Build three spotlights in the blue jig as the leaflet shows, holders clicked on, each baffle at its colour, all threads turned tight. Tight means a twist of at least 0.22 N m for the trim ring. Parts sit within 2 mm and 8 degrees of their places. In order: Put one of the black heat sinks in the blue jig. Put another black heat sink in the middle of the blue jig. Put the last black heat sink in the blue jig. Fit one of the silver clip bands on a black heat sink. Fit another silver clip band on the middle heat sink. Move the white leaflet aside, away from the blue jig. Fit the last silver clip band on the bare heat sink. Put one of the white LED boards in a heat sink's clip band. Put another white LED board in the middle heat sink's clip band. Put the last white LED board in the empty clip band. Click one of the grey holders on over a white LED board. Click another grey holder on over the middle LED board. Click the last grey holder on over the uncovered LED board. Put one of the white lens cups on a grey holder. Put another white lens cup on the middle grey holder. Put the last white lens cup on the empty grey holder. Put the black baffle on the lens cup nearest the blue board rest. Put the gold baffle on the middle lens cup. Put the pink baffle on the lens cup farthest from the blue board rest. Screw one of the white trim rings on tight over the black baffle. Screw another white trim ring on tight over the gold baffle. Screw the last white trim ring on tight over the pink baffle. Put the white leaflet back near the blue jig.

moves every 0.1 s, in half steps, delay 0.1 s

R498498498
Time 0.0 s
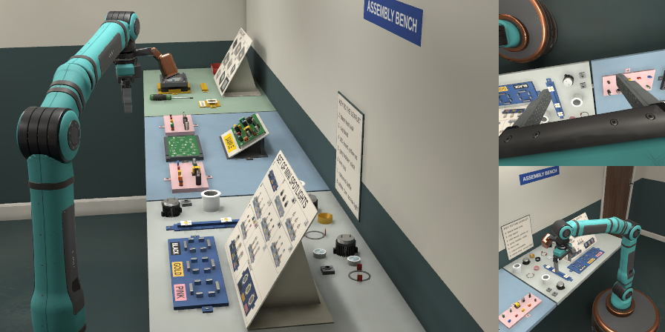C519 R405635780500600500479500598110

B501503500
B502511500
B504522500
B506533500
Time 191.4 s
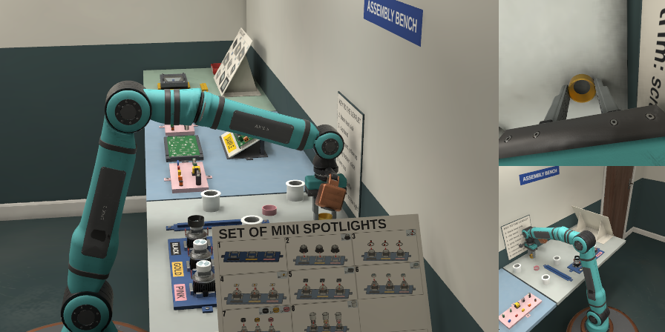C519 R548711747500600500599500514041

R494456497
R478426481
R459410464
R433412442
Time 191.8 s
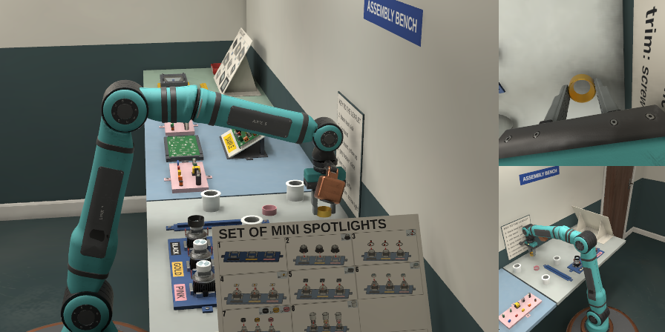C519 R546704745500600500599500514041

R416426425
R405446416
R399458411
R398468409
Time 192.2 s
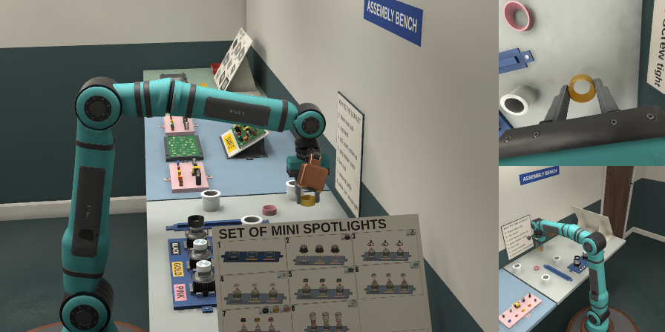C519 R530691731501600501599499514041

R396472408
R396476406
R394480406
R394484406
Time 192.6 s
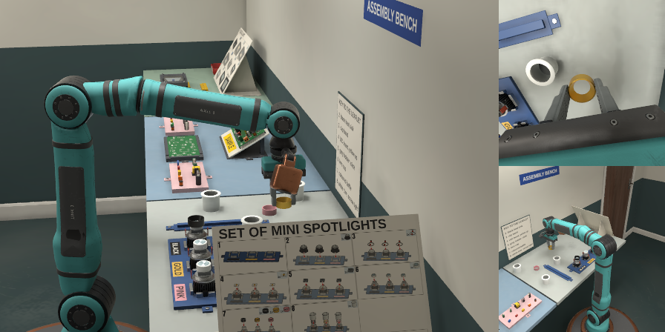C519 R514687717501600501599499514041

R394486406
R394486406
R394488406
R394492406
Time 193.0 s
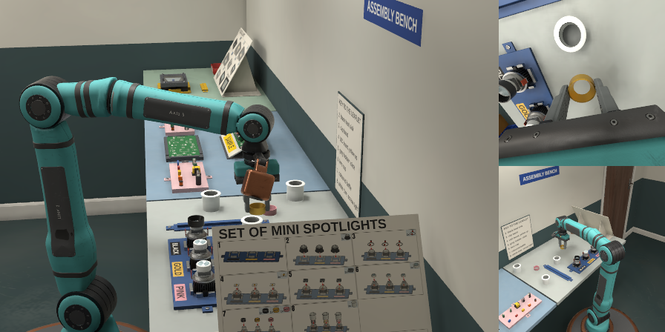C519 R496685701501600501599499514041

R394494406498500502500
R394496406
R394500406
R401508413
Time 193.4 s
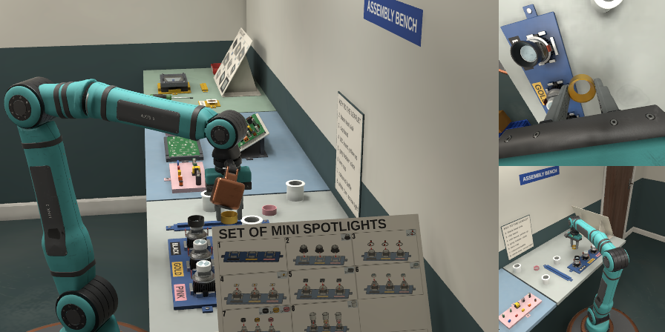C519 R479684684501600501599499514041

R412516423
R434524442
R457526462
R478518481
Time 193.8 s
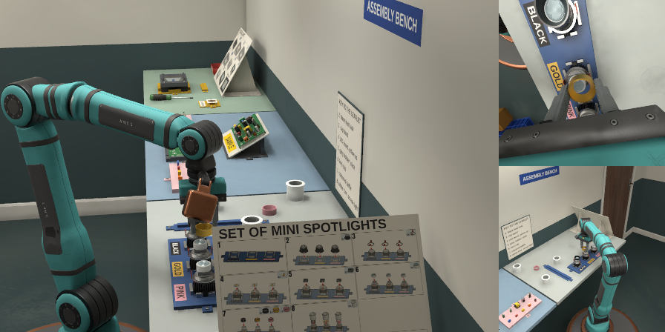C519 R465687672500600501599499514041

hold
R496502497
hold
hold
hold
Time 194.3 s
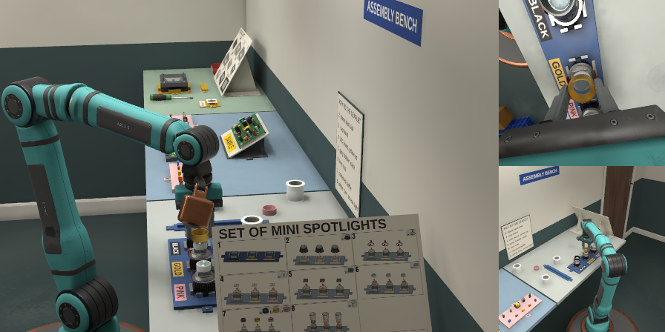C519 R463689670500600500599500514041

R498502502
R498506502
R498510502
R498512500
R498512500
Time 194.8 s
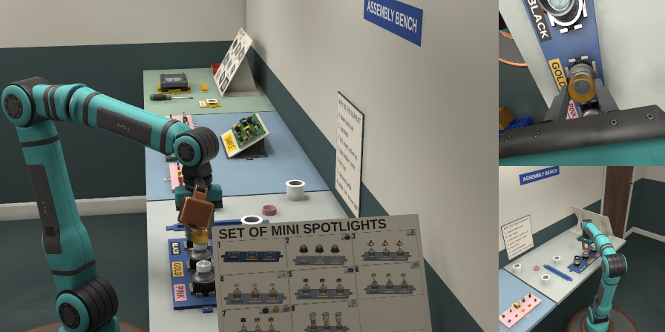C519 R463690671500600500599500514041

R498512500
hold
hold
hold
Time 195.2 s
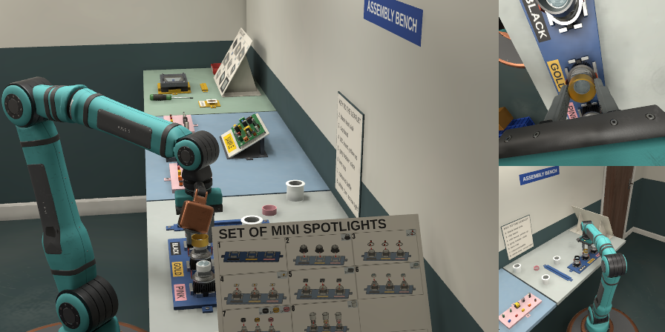C519 R463692671500600500599500514041

R498500500500500500511
hold
hold
R498498502
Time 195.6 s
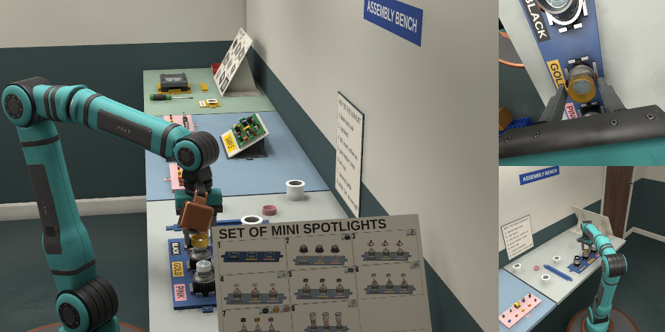C519 R463693671500600500599500514052

hold
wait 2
R498480500
R501462504
R510448528
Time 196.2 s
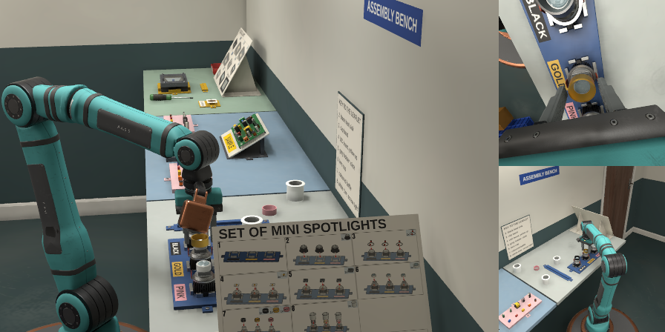C519 R463691671500600500599500514052

R524450556
R540466586
R552484608500500500506
R556502621
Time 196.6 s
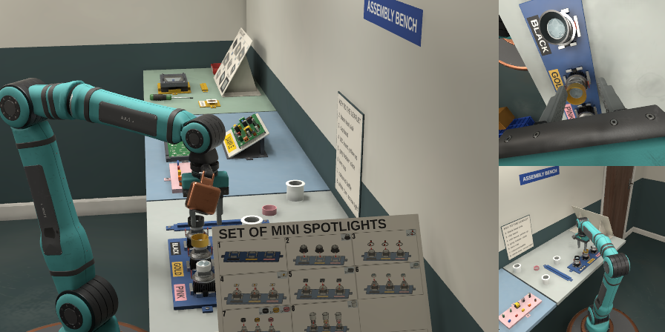C519 R468684681500600499599500514052

R558512625
R558518625
R560522625
R560524627
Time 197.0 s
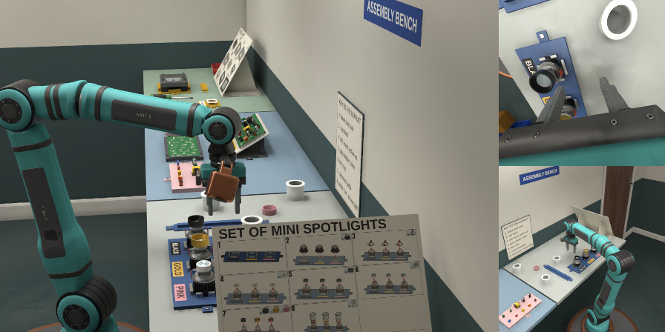C519 R478686702500600499599501514058

R558526627
R558528625
R558528625
R560530625
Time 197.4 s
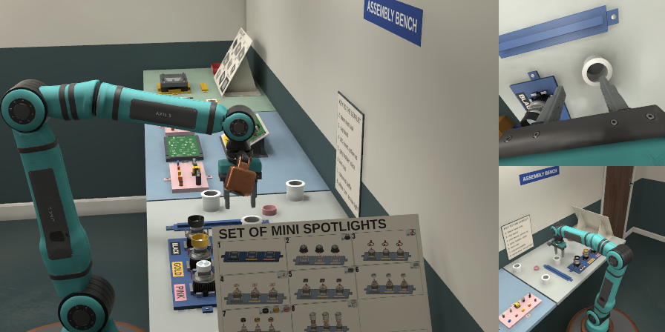C519 R490691726500600499599501514058

R560530625
R558530625
R556530623
R553530616
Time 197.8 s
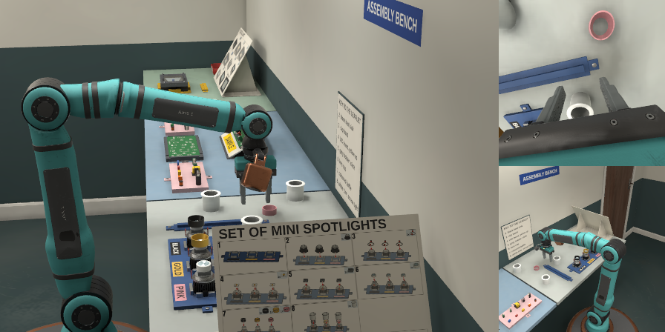C519 R499696745500600499599500514058

R549532603
R536530578
R523526552
R511516526
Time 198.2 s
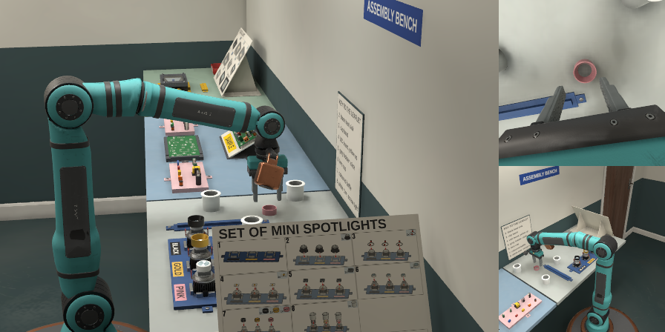C519 R507702762500600499599500514058

R505508511
hold
hold
hold
R498510500
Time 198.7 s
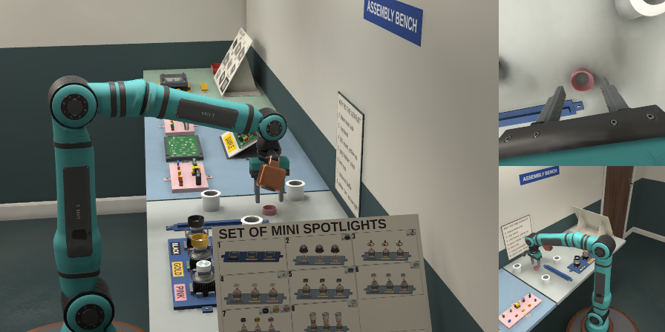C519 R508703764500600500599500514058

R500522500
R500532500
R500534500
R498530500
